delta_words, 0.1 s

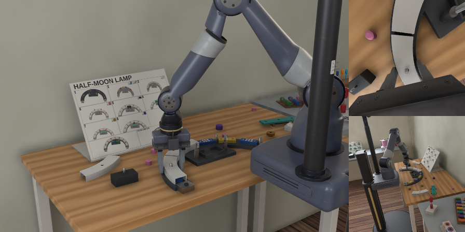R -18 583 1210, -1 100 0, 98 1 20, 54. Base. Camera 612, 0 32 95, 100 1 0

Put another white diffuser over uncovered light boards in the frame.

R left 1 up 4 tipaway 0 B500500500
